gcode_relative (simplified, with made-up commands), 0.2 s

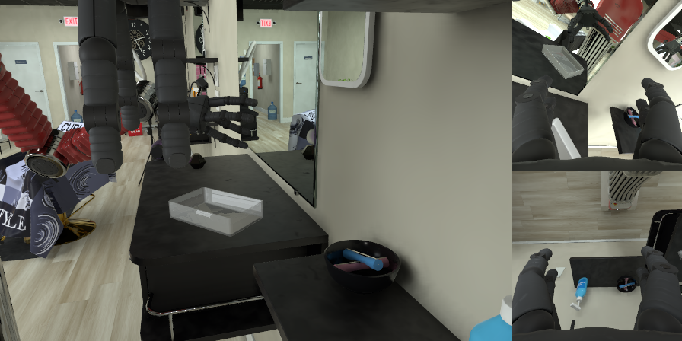R 396 -304 278, 0 0 -100, 0 100 0, 126, tips 18 -74 147, 18 74 147, -18 74 147, -18 -74 147. L 579 202 196, 93 -26 -24, -9 -83 55, 126, tips 18 74 147, 18 -74 147, -18 -74 147, -18 74 147. Camera 411 -580 318, 22 94 -27, 97 -24 -2

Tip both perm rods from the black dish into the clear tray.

T2 G91 G1 X22.5 Y-47.8 Z-15.6 A6.5 B3.3 C-0.6 S126.1
